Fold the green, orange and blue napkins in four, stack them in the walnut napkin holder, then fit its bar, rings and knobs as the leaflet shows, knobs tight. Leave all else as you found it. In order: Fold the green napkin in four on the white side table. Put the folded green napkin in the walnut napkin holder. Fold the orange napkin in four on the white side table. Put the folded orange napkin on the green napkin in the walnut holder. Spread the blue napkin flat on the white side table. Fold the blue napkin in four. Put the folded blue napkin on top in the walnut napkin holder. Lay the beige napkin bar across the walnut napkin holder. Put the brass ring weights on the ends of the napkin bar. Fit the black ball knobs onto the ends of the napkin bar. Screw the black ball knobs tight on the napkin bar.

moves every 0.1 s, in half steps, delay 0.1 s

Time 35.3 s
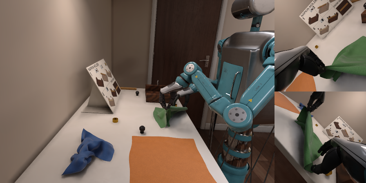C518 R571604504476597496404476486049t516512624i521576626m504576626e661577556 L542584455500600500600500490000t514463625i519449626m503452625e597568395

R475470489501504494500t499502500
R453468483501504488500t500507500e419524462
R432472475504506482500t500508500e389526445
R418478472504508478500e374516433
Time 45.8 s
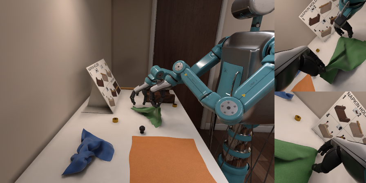C518 R510599505502600500400502504044t515518625i521577626m504576625e594563543 L530584458500600500600500491000t514463625i519449626m503452625e591564400

R572488487502508502500i500499500 L499502492500496500500
R570494487502508500500 L499502492
R559496488500508500500 L499500494500498500500
R545498490500506500500e521512508 L498502496500498500500
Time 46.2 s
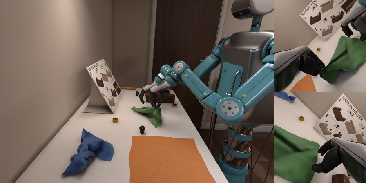C518 R524597503500600500401500510044t515518625i521576626m504577625e601569545 L529584457500600500600500493000t514463625i519449626m503452625e591564399

R529500495500504500500
R512500497 L500500498
hold
R500500500
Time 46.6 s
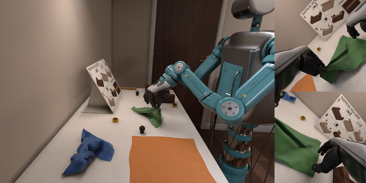C518 R529596502500600500401500513044t515518625i521576626m504577625e605571546 L529584456500600500600500494000t514463625i519449626m503452625e591564399

hold
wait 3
R492500499500496500500t500501500i500498500
R482502498500492500500t501506499i500495499m500498499
R470504497500486500500t500502500i500498500m500498500
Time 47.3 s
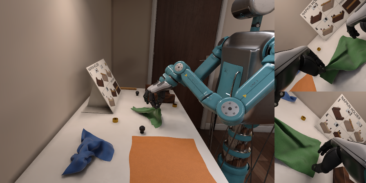C518 R529596502500600500401500512043t515518625i521576626m504577625e604571546 L529584456500600500600500494000t514463625i519449626m503452625e591564399

R460504496500482500500t500505499i500496499
R456514496500482500500t500499500i500501500m500499500
R460524496500482500500
R474532497500488500500
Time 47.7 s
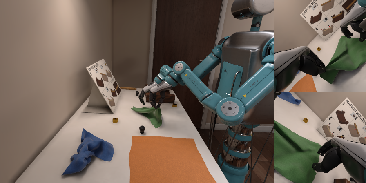C518 R520599501500600500400500499037t515522624i521572625m504574625e599567546 L529584456500600500600500494000t514463625i519449626m503452625e591564399

R486534499498494500500
R494530499
R498524500500498502500
R500516500
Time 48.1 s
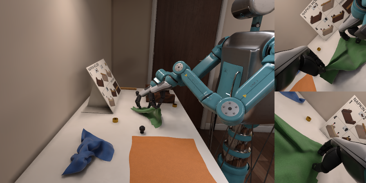C518 R517605501501600500400501494038t515520624i521573625m504574625e599568545 L529584456500600500600500494000t514463625i519449626m503452625e591564399

R502510500
Ri501501500
R502512500500500498500m500500501
hold
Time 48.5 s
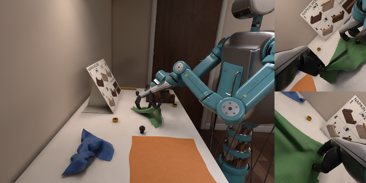C518 R517606501500600500400500494038t515520624i521573625m504574625e600568545 L529584456500600500600500494000t514463625i519449626m503452625e591564399

hold
Rt500502501i500499501m500498501
Rt500504500i500496500m500496500
Rt500505500
R504512500t500506500i500494500m500495500
Rm500496500
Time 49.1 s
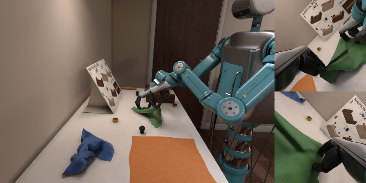C518 R517606501500600500400500494035t515521624i521571625m504570625e599568545 L529584456500600500600500494000t514463625i519449626m503452625e591564399

Rt501505500i500496500m500496500
Rt501505500i500495500m500496500
Rt501506500i500495500m500496500
Ri500495500m500496500
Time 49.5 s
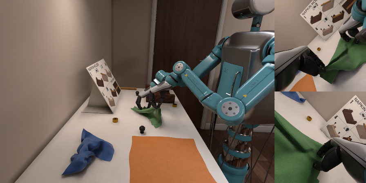C518 R517606500500600500400500494025t515525625i521565625m504565625e599568545 L529584456500600500600500494000t514463625i519449626m503452625e591564399

Rt500506500i500495500m500496500
Rt500506500i500495500m500496501
Rt500506500i500495500m500496501
Rt500507500i500494500m500495500
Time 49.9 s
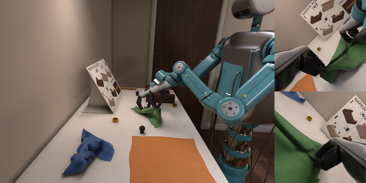C518 R517606500500600500400500493016t515529625i521560626m505561625e599568545 L529584456500600500600500494000t514463625i519449626m503452625e591564399

Rt501507500i500494500m500495500
Rt501507500i500494500m500495500
Rt501508499i500494499m500495500
Rt501508499i500494499m500495500
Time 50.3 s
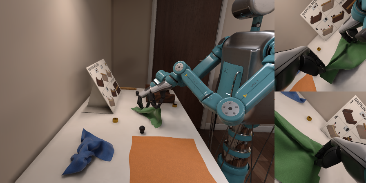C518 R517606500500600500400500493003t515535625i521553626m505554626e599568545 L529584456500600500600500494000t514463625i519449626m503452625e591564399

Rt500508500i500495499m500494500
Rt500503499m500494500
Rt501509497m500497498
Rt502516494i498491496m500496497
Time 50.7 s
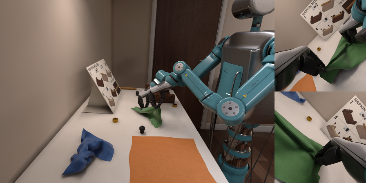C518 R517605500500600500400500493000t514537626i522550626m504550626e599568545 L529584456500600500600500494000t514463625i519449626m503452625e591564399

Rt502523492i498487494m500495496
Rt503523492
Ri498486494
hold
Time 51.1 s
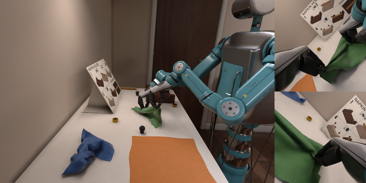C518 R517606500500600500400500493000t514539625i523549625m504549625e599568545 L529584456500600500600500494000t514463625i519449626m503452625e591564399

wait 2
Rt504521492
R502510504
R502502504 L498498498
R504490504 L498494496
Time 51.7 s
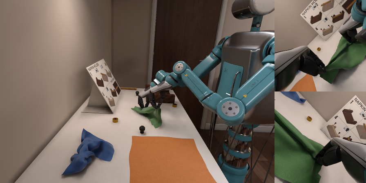C518 R517606500500600499400500494000t513540625i519550625m504549625e599568545 L529584456500600500600500494000t514463625i519449626m503452625e591564399

R506472505 L501490492500502500500
R506456503 L501486488500504500500
R506450503 L501484488500504500500
R506454503 L501486488
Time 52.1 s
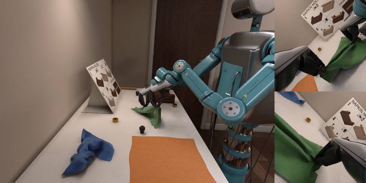C518 R518599501500600500400500494000t513540625i519550625m504549625e599567546 L529581454500600500600500492000t514463625i519449626m503452625e591563397

R504466500 L503492492500502500500
R502478500500500500500 L500494496
L500498498
hold
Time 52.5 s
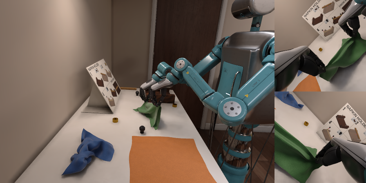C518 R519593501500600500400500494000t513540625i519550625m504549625e598566547 L530580453500600500600500491000t514463625i519449626m503452625e591563396

R500500500
hold
hold
R506488501 L502494498
R514474501 L504488496
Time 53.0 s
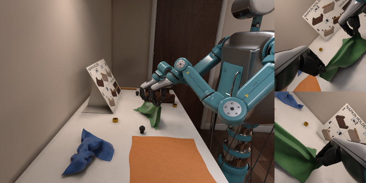C518 R519592501500600500400500494000t513540625i519550625m504549625e597566547 L530579453500600500600500491000t514463625i519449626m503452625e591563396

R524456502500502500500 L507478493
R532440503 L511472489
R540432504500502500500 L517466490
R548432503e491490511 L523466490
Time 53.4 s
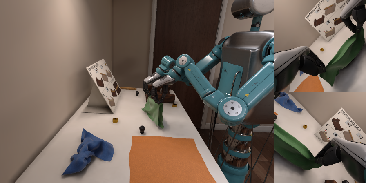C518 R526580502500600500400500495000t513540625i519550625m504549625e597565549 L532573451500600500600500491000t514463625i519449626m503452625e590562395

R556438500e493492509 L531464489
R562444498 L539464490
R566450498 L543466490
R564456498 L541470492
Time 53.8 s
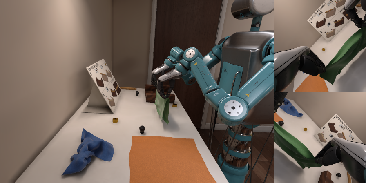C518 R537569502499600500400499495000t513540625i519550625m504549625e597564550 L539567449499600500600501491000t514463625i519449626m503452625e590562394

R549466497 L531478493e495492493
R530478497e487482513 L520484496e493490491
R516490500e486480521
L502498500
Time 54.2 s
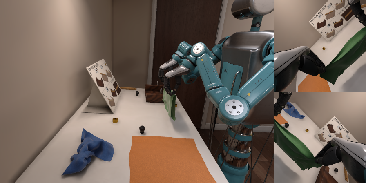C518 R546562501499600500400499495000t513540625i519550625m504549625e595563551 L545562447499600500600501491000t514463625i519449626m503452625e589560392

hold
hold
hold
hold
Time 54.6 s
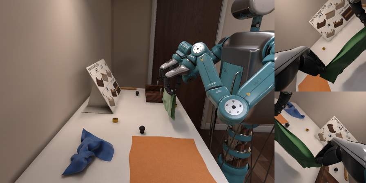C518 R546562501500600500400500495000t513540625i519550625m504549625e595562552 L545562447500600500600500491000t514463625i519449626m503452625e589560392

hold
hold
hold
hold
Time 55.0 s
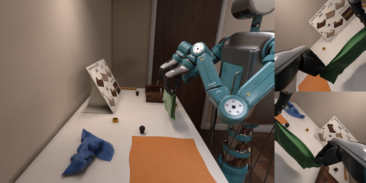C518 R546562501500600500400500495000t513540625i519550625m504549625e595562552 L545562447500600500600500491000t514463625i519449626m503452625e589560392

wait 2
R508504499 L510506499
R520512500 L520512500e511504487
R536522502 L534522499e518508480
R546532501 L546532499e526516478
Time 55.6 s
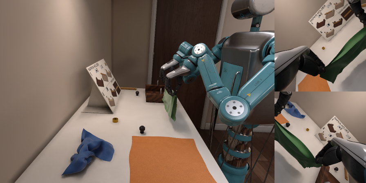C518 R549564501500600500400500495000t513540625i519550625m504549625e598563553 L548564447500600500600500491000t514463625i519449626m503452625e591561390

R544542500e534520519 L545540496500500498500
R532544501500500498500e534516519 L532544497
R506542503501502494500e523510512 L506542499500500496500
R476536500501500492500 L478536500499500492500
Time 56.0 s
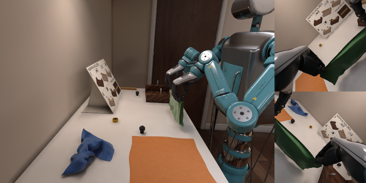C518 R557571501500600500400500495000t513540625i519550625m504549625e603567556 L555571447500600500600500491000t514463625i519449626m503452625e596565387

R448530501501500492500 L448530501499500490500
R430524501499500490500 L430526501501500490500
R426528501499500490500 L424528501501500490500
R428534501499500490500 L428532501499500488500
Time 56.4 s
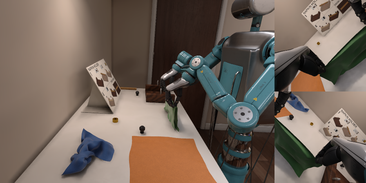C518 R548578501507600500400507496000t513540625i519550625m504549625e602566556 L546578447507600500599493491000t514463625i519449626m503452625e595564387

R432542501499500488500 L432540501499500488500
R436548502499500488500 L436548502501500490500
R444556500499500490500 L442558500501500490500
R452562501499500490500 L450562499501500490500
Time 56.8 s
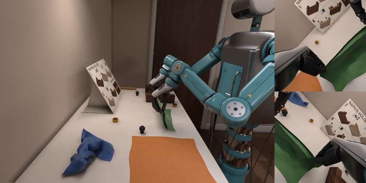C518 R532589502518598500402518496000t513540625i519550625m504549625e596563550 L531589447517598499598483491000t514463625i519449626m503452625e590562393

R462560502499500490500 L462560500501500490500
R472554501501500492500 L474552501501500492500
R482540500501500494500 L482540500501500494500
R490526499 L490526499
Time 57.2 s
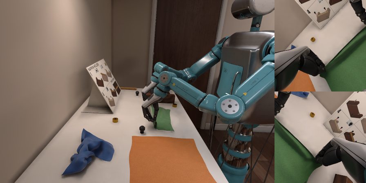C518 R525600502525597499403525496000t513540625i519550626m504550625e594563547 L524599447524597499597476491000t514463625i519449626m503452625e588561397

R496512500 L496512500500500500500
hold
R500500500
hold
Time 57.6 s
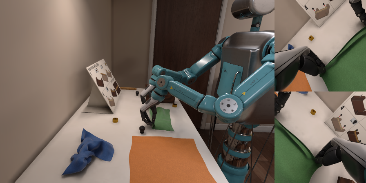C518 R524603502526597499403526496000t513540625i519550626m504550625e594563546 L523603447526597499596474491000t514463625i519449626m503452625e588561398

hold
Rt504515495i501491497m501499499 Lt502486495i501509497m501500499
Rt503497499i502510502m500512501 Lt502502499i502492501m500487501
Rt502481500i502520501m500524500 Lt501517500i502480501m500474501
Rt502476499i501524500m500523500 Lt501522500i502476500m500476501
Ri500519499m500514499 Lt500520500i501479499m501485500
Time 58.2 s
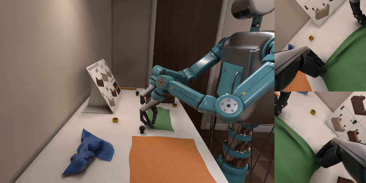C518 R524603502526597499403525496025t515527625i521566627m504569626e594563546 L523603447526597499596474491026t515474625i521435627m503431626e588561398

Ri500511499m500508500 Lt500510500i501488498m501491500
Rt500496500i500505499 Li500495499
Lm500497500
hold
